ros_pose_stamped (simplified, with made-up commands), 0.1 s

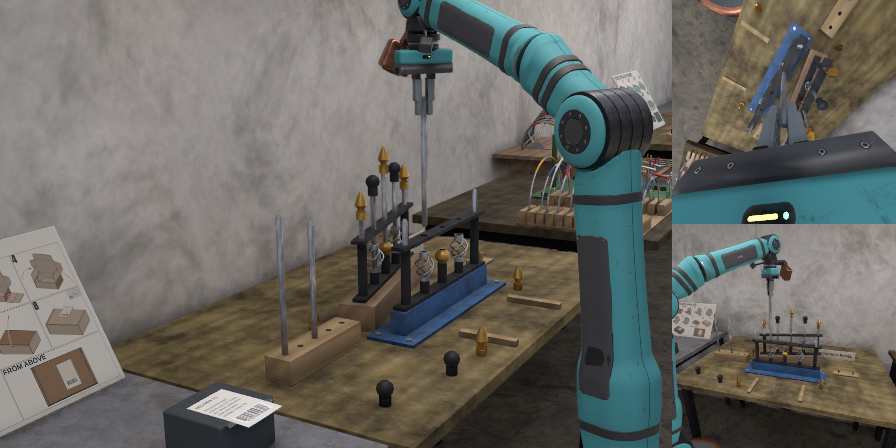R 597 -187 1223, 0 0 -100, 58 81 0, 11. Base. Camera -493 1232 1410, 67 -70 -23, -73 -68 -3
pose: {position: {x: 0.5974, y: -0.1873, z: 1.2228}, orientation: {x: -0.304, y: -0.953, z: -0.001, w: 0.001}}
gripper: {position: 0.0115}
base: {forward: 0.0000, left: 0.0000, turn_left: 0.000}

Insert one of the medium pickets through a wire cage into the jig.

pose: {position: {x: 0.5974, y: -0.1867, z: 1.2166}, orientation: {x: -0.303, y: -0.953, z: 0.001, w: -0.001}}
gripper: {position: 0.0000}
